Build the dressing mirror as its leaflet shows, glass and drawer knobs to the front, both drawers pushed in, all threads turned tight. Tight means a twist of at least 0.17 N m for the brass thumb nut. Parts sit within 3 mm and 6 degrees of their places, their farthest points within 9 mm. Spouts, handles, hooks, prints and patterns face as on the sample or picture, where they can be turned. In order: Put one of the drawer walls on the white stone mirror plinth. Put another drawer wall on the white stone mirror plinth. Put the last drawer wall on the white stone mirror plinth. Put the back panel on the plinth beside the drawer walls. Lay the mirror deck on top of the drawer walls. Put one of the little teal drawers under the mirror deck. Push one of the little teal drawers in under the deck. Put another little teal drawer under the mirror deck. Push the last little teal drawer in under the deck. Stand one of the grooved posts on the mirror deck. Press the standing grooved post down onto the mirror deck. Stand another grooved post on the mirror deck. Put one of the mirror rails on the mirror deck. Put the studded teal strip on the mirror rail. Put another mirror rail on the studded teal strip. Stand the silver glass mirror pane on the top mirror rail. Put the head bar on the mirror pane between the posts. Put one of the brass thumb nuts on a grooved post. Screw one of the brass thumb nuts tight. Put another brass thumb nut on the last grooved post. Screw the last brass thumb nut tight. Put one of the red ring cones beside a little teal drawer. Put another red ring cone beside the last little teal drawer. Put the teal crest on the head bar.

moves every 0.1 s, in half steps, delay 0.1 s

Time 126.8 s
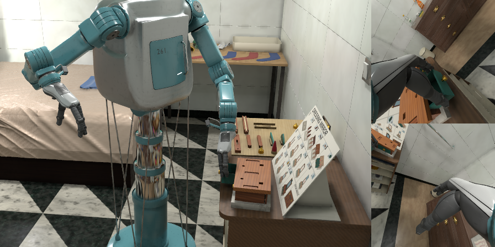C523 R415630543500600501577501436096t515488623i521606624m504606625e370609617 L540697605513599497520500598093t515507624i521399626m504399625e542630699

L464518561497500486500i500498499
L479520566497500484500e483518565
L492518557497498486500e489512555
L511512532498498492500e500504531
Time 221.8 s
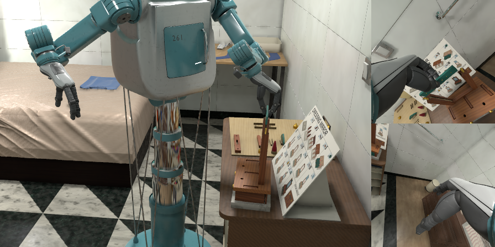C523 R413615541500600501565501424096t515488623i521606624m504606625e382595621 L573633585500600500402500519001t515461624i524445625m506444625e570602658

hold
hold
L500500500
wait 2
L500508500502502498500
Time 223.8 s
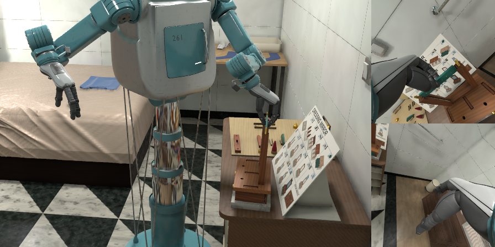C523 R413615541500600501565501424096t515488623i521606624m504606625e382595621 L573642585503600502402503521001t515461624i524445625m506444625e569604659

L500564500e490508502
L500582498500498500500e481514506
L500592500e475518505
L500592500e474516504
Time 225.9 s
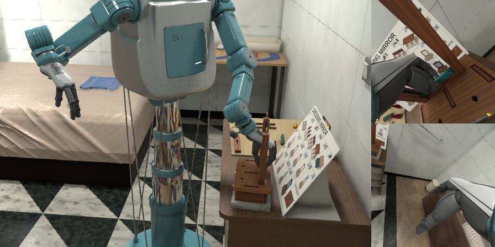C523 R413615541500600501565501424096t515488623i521606624m504606625e382595621 L573682586502600503402502519006t514463625i524443625m507442625e559606656

L480462504t500508500i500492500m500492500
L460464507t501513500i500487500m500487500
L437470514t501517500i500484500m500484500e495506505
L422474517i500489500m500489500e486508503
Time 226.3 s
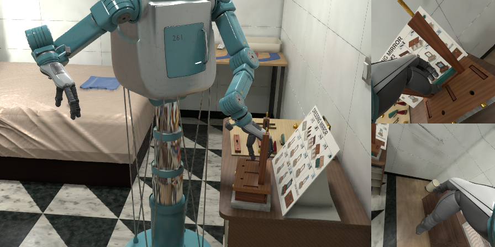C523 R414615541500600501565501424096t515488623i521606624m504606625e382595621 L565675587502600503402502519031t515475625i524429625m507429625e561607658

L429478520m500495500
L447482528
L469488554501498504500
L487496583502498508500
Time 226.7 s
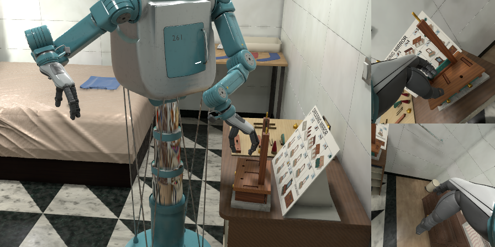C523 R413615541500600501565501424096t515488623i521606624m504606625e382595621 L553671594501600503402501519043t515482625i524424625m507424625e560610662

L506504601502496510500
L521512608502496510500
L531518608502494510500
L537520605502494510500
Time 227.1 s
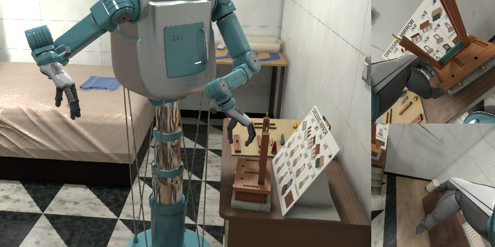C523 R413615541500600501565500424096t515488623i521606624m504606625e382595621 L556673616494600503401494516043t515482625i524424625m507424625e569615683

L541524604502496508500
L543524603499496506500e542484599
L545526603e539476594
L546526600500498500500e534470591
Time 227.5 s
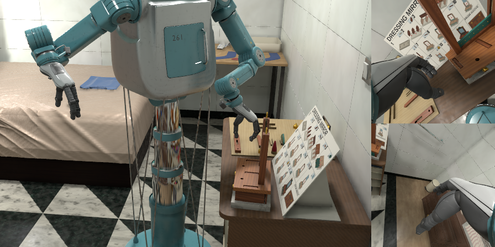C523 R413615541500600501565500424096t515488623i521606624m504606625e382595621 L565678639490599503401489513043t515482625i524424625m507424625e578612704

L548528598499500496500e529464586
L548528598
L548528598499502494500
L548530600498504492500
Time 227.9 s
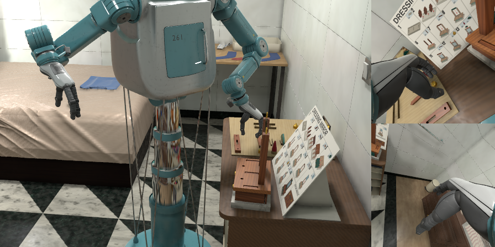C523 R413615541500600501565501424096t515488623i521606624m504606625e382595621 L574683657492600502401491513043t515482625i524424625m507424625e582606718

L548530598498504490500
L548530598498502492500e511458553
L547532596498498492500e509462543
L547534592499494494500e503470534
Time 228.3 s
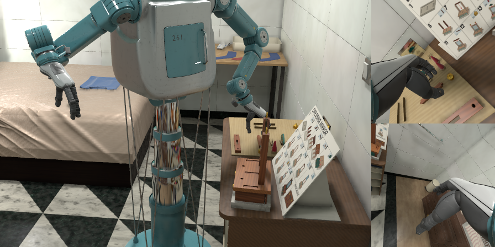C523 R413615541500600501565500424096t515488623i521606624m504606625e382595621 L584689678498600501401498515043t515482625i524424625m507424625e584597732

L538536580499490496500e497482525
L530534561500488498500e495494513
L515530533
L504526509
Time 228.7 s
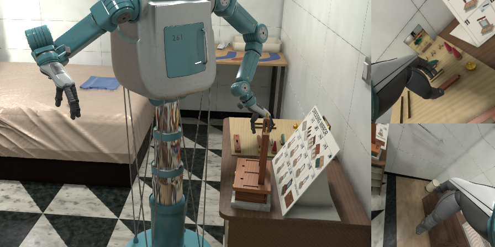C523 R413615541500600501565501424096t515488623i521606624m504606625e382595621 L592697694500600500400500508043t515482625i524424625m507424625e584593737

L500518498
hold
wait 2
L500500500
hold
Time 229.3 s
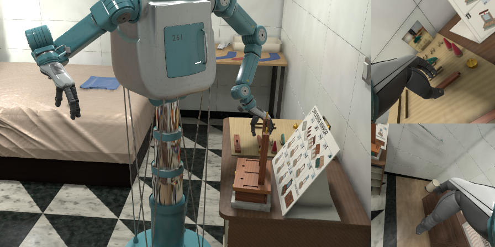C523 R413615541500600501565501424096t515488623i521606624m504606625e382595621 L592700694500600500400500508043t515482625i524424625m507424625e583594737

hold
L500514500t500492500i500505500m500505500
L498528500498498500500
L498532500t500493500i500505500m500506500
L498528498t500494500i500505500m500506500
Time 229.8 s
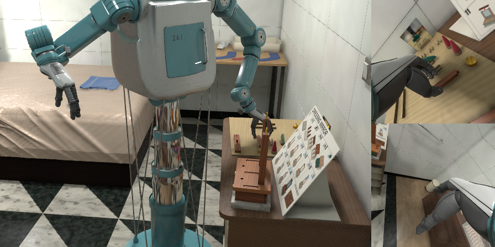C523 R413615541500600501565501424096t515488623i521606624m504606625e382595621 L591703694500600500400500508032t515476625i524428625m507429625e582596736

L500520500t500495500i500505500m500506500
L500512500t500495500i500505500m500506500
Lt500495500i500505500m500506500
L500502500t500495500i500505500m500506500
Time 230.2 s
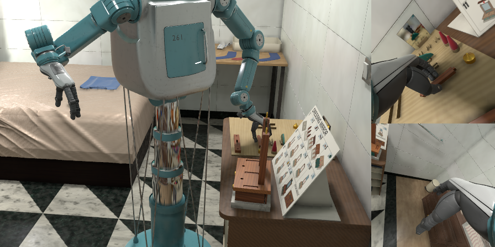C523 R413615541500600501565501424096t515488623i521606624m504606625e382595621 L591707694500600499400500508020t515470625i524434625m507436626e580599734

L500502500t500494500i500505500m500506500
L500504500t500499499i500505500m500501499
L500502500i500505500m500500499
Lt500494499i500501500m500503499
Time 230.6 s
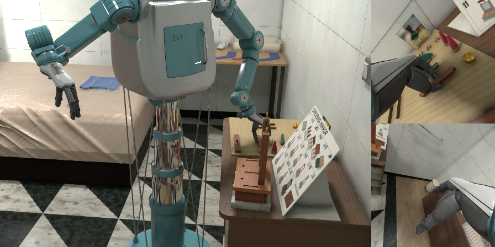C523 R413615541500600501565501424096t515488623i521606624m504606625e382595621 L591708694500600499400500508014t515468625i524439626m507439626e580600734

Lt500489498i499502499m499506499
Lt501484496i499504498m499507498
Li499505498m499508497
hold
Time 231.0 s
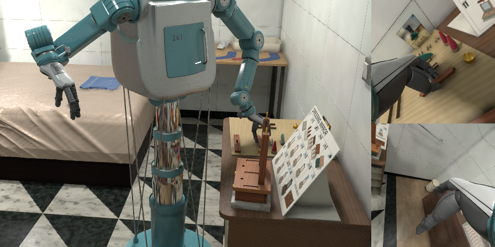C523 R413615541500600501565501424096t515488623i521606624m504606625e382595621 L591708694500600499400500508011t515466625i524439626m506440626e580600734

L500500500i499506498
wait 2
L500484500
L498466498500502500500
L486450485500506500500
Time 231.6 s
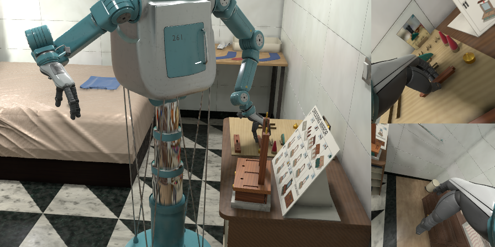C523 R413615541500600501565501424096t515488623i521606624m504606625e382595621 L591706694500600499400500508011t515466625i524440625m506440626e580599735

L472440465500510500500e520476506
L466428446500514500500e520480500
L465422434500516500500e517484494
L468420427500516500500e514490491
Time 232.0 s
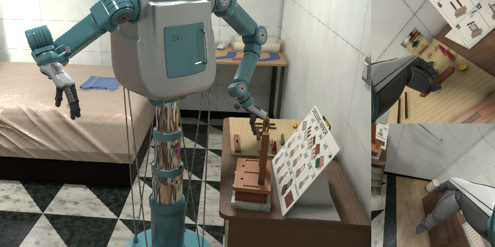C523 R413615541500600501565501424096t515488623i521606624m504606625e382595621 L586692685500600500401500516011t515466625i524440625m506440626e585593736

L472418426500514500500e515494484
L475418423500514500500
L479420421500516500500
L481422420500516500500
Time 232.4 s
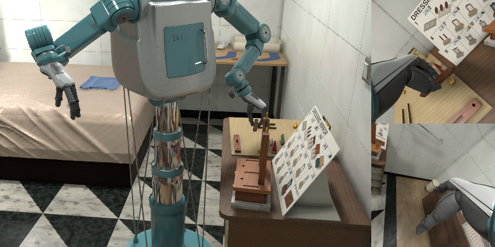C523 R413615541500600501565501424096t515488623i521606624m504606625e382595621 L580676671500600500403500525011t515466625i524440625m506440626e587593733

L482424418500518500500
L486424417500518500500
L488426415500518500500e516510441
L489428412500518500500e516510433
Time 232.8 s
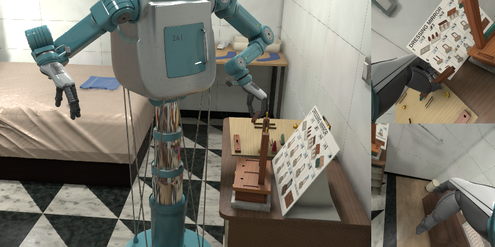C523 R413615541500600501565501424096t515488623i521606624m504606625e382595621 L577660654500600500407500537011t515466625i524440625m506440626e589595725

L491430410500520500500e515508427
L492432408498518500500e511508420
L494434405498516500500e508506414
L494440405500512500500e502502407
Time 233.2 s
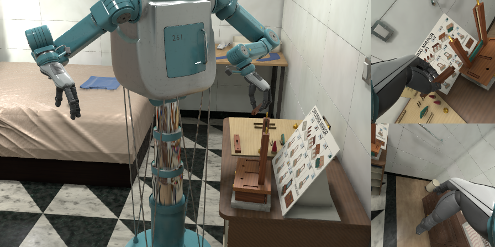C523 R413615541500600501565501424096t515488623i521606624m504606625e382595621 L575645635500600499413501550011t515466625i524440625m506440626e593597710

L495444401500508500500
L496448397500500500500
L496456397498492500500
L496468395498482500500
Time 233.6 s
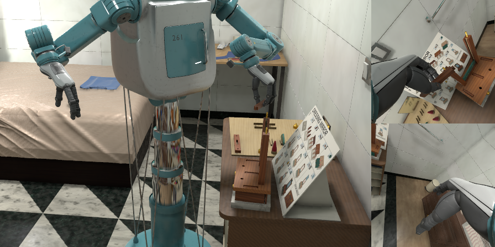C523 R413615541500600501565501424096t515488623i521606624m504606625e382595621 L574633614500600500416500554011t515466625i524440625m506440626e592597688

L496480397500474500500m500509496
L495496411500468498500
L497512427498464498500e452492420
L498526453498466498500
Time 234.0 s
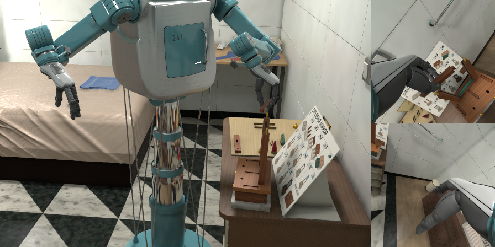C523 R413615541500600501565501424096t515488623i521606624m504606625e382595621 L573628591500600500407500536011t515466625i524440625m507440626e581596662

L499534478498472500500
L500534492498484500500
L502530498
L500518500500498498500
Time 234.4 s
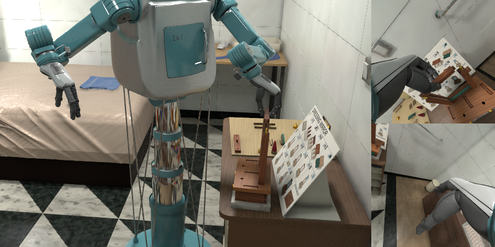C523 R413615541500600501565501424096t515488623i521606624m504606625e382595621 L573634586500600499402500520011t515466625i524440625m507440626e576597658

L500506500
L500500500500500500500
hold
hold
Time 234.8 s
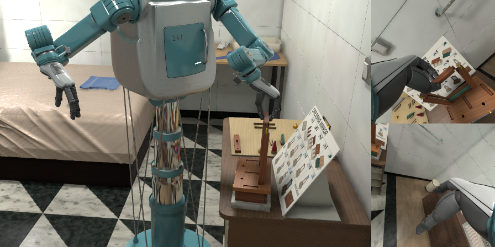C523 R413615541500600501565501424096t515488623i521606624m504606625e382595621 L573637586500600499402501519011t515466625i524440625m507440626e575598658

L502510500502500502500
L504520499503502503500
L503522497503502503500
L502522498502502502500
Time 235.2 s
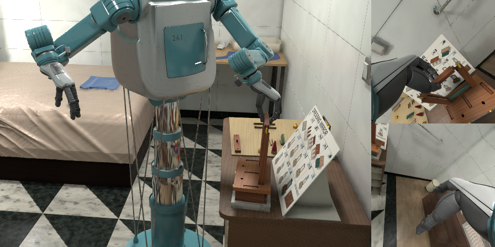C523 R413615541500600501565501424096t515488623i521606624m504606625e382595621 L573640585499600501402499520011t515466625i524440625m507440626e575598659

L500520500
L500518500
L500516500
L500512500
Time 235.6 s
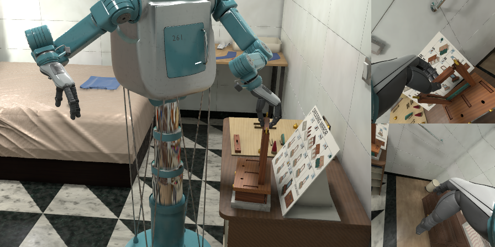C523 R413615541500600501565501424096t515488623i521606624m504606625e382595621 L574643585499600502402498520011t515466625i524440625m507440626e574599659

L500506500
hold
hold
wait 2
L500514500500502502500
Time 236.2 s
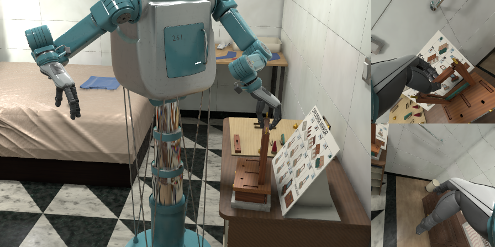C523 R413615541500600501565501424096t515488623i521606624m504606625e382595621 L573645585499600502402498520011t515466625i524440625m507440626e574600659

L502530500
L502554502500502502500
L500570500e487514507
L498580500e482514504
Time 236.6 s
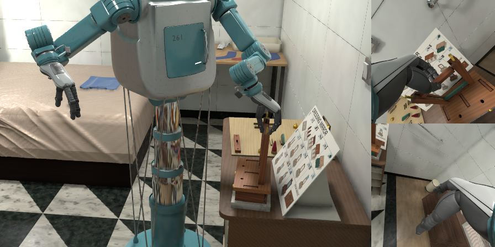C523 R413615541500600501565501424096t515488623i521606624m504606625e382595621 L574653586497600502402497522011t516466625i524440625m507441626e572602660

L498582500e476516501
L498582500e471518498
L498576500500500498500e470514494
L498560500
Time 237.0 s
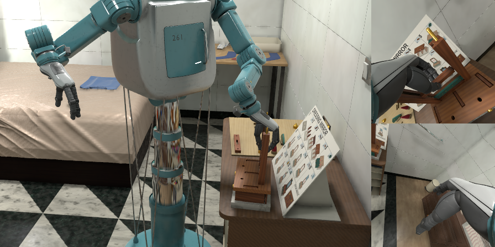C523 R413615541500600501565501424096t515488623i521606624m504606625e382595621 L573670585497600502402497522011t516466625i524440625m507441626e566605660

L500544500
L500530502
L500518500
L500508500
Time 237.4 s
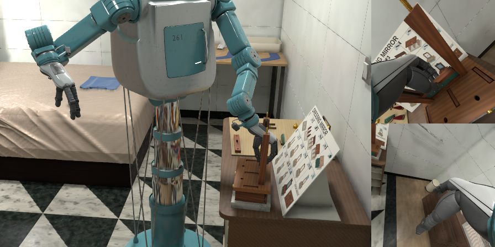C523 R413615541500600501565501424096t515488623i521606624m504606625e382595621 L573679586498600502402498522011t516466625i524440625m507441626e563606658

hold
hold
hold
hold
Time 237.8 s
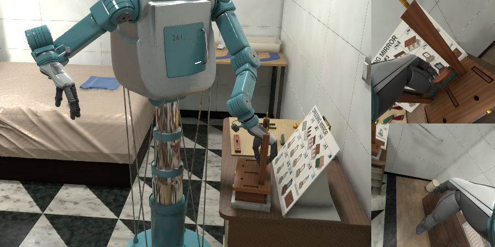C523 R413615541500600501565500424096t515488623i521606624m504606625e382595621 L573679585498600502402498522011t515466625i524440625m507441626e563606659

L500502502t500493498i499502499m500505498
Lt499500500i500501500m500501500
L500500502t500501500i500499500m500499500
L500496502t500501500i500498500m500498500
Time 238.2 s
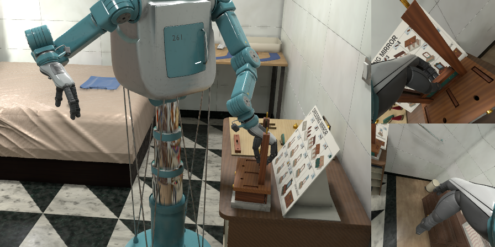C523 R413615541500600501565501424096t515488623i521606624m504606625e382595621 L573679586498600502402498522012t515468625i524440625m507441626e563606659

L500482500t500501500i500497500m500497500
L496468501t500502500i500497500m500497500
L478462503t500508499i500492500m500493500
L459464509t500507499i500494500
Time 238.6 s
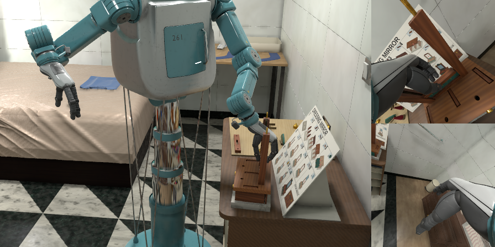C523 R413615541500600501565501424096t515488623i521606624m504606625e382595621 L572675586498600502402498522019t515470625i524436625m507437626e565606660

L435468514t500504499
L422474517e484510501
L429476520e486508501
L446476524
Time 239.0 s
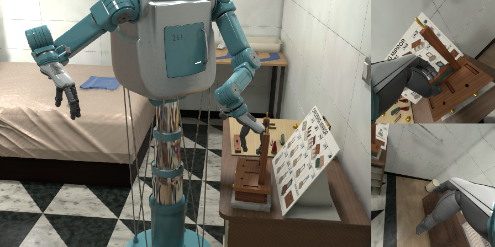C523 R413615541500600501565501424096t515488623i521606624m504606625e382595621 L559668589498600502402498522029t515475624i524431625m507432626e562608661

L467478548500498500500
L485484575
L512492596500498500500
L533500603500496500500e554510587
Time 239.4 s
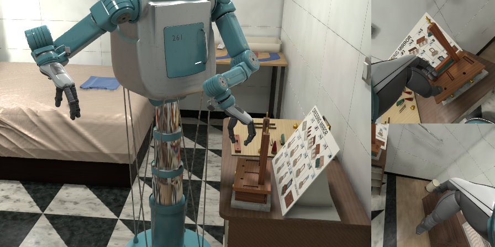C523 R413615541500600501565501424096t515488623i521606624m504606625e382595621 L553664598498600501402498521029t515475624i524431625m507432626e564611667

L551504602
L562504597502496500500
L571504591
L575504584e554472591
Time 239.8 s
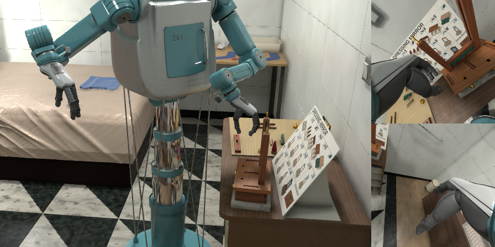C523 R414615541500600501565501424096t515488623i521606624m504606625e382595621 L564664622499600501402498518029t515475624i524431625m507432626e578611692

L580502579500496500500e554462587
L588502575e549454584
L591500570500496500500e544448581
L592498566e536444574
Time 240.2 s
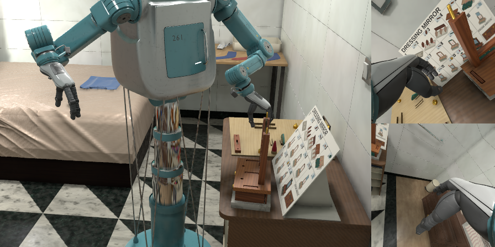C523 R413615541500600501565500424096t515488623i521606624m504606625e382595621 L579665637499600501401498517029t515475624i524431625m507432626e586604706

L596498563500498500500e531442569
L599498560500496498500e528440562
L600496556
L601496552500496500500
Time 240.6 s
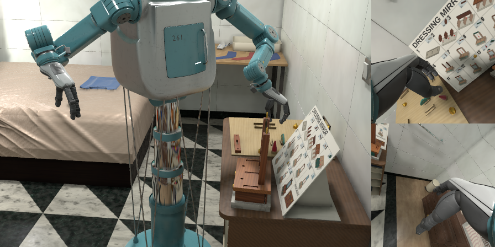C523 R413615541500600501565500424096t515488623i521606624m504606625e382595621 L599664651499600500401499515029t515475624i524431625m507432626e593592721

L601498552
L603498551500498500500
L605496549500498498500
L604498547500496498500
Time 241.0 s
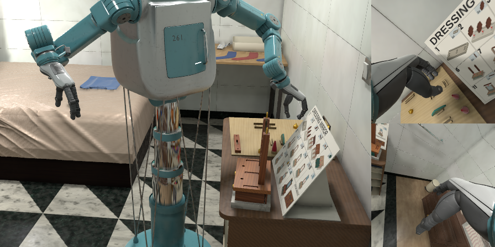C523 R413615541500600501565500424096t515488623i521606624m504606625e382595621 L621664662499600501401499513029t515475624i524431625m507432626e596581730

L604500547500496498500
L604504547
L602508547500496498500
L598512546e506496489
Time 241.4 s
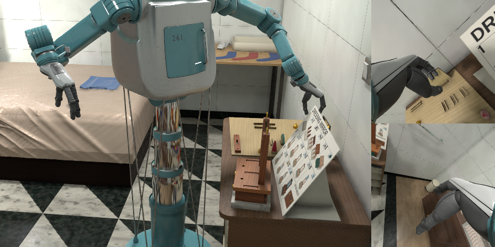C523 R413615541500600501565501424096t515488623i521606624m504606625e382595621 L643664672499600500401499511029t515475624i524431625m507432626e597576733

L580518540
L560524532500498500500
L530530518
L511528506
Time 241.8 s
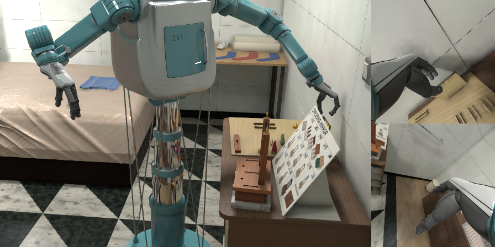C523 R414615541500600501565501424096t515488623i521606624m504606625e382595621 L660668681499600500400499509029t515475624i524431625m507432626e598577730

L500518500
hold
hold
hold
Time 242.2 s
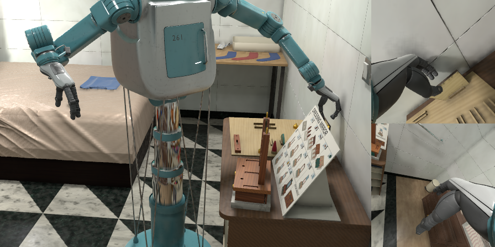C523 R413615541500600501565501424096t515488623i521606624m504606625e382595621 L662671682499600500400499508029t515475624i524431625m507432626e598580727

hold
L500522502500500498500t500495500i500505500m499506499
L498542502
L498546500i500505500m500506500
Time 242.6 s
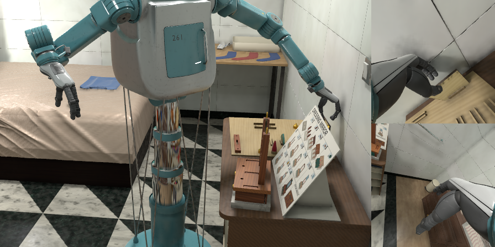C523 R413615541500600501565501424096t515488623i521606624m504606625e382595621 L662674682500600500400500508024t515473624i524433625m506435625e597581727

L500538500t500496500i500505500m500505500
L500528500i500505500m500505500
L500518500t500497500i500505500m500505500
L500508500t500496500i500505500m500505500
